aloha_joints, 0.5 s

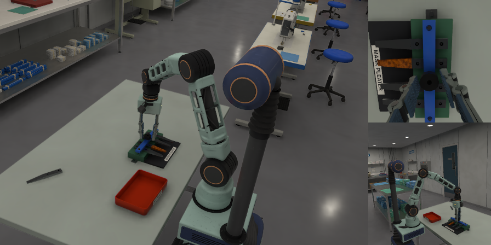R joints 6 19 -31 109 11 55 33, 402 -234 933, -1 0 -100, 97 26 -1, 40. Torso joints 279. Base. Camera -122 1035 1828, 24 -83 -51, -93 -34 12
[0.109, 0.329, -0.534, 1.903, 0.194, 0.965, 0.578, 0.29, 0.279, 0.000, 0.000, 0.000]

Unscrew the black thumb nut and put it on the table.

[-0.073, 0.371, -0.760, 1.909, 0.299, 0.978, 1.658, 0.29, 0.279, 0.000, 0.000, 0.000]
